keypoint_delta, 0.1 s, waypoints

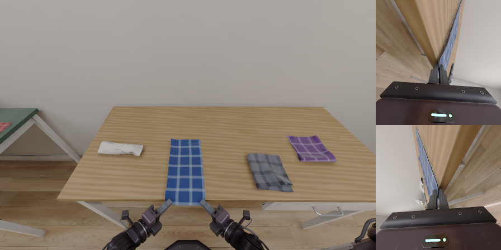R 67 656 184, -61 34 72, 22 94 -26, 4. L -82 656 185, 61 34 72, 22 -94 25, 3. Base. Head 0 45. Camera 1482, 0 71 71, 100 0 0

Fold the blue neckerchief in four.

R499499500502508498500499500 L500499499499507499501499501 B500500500 E500500
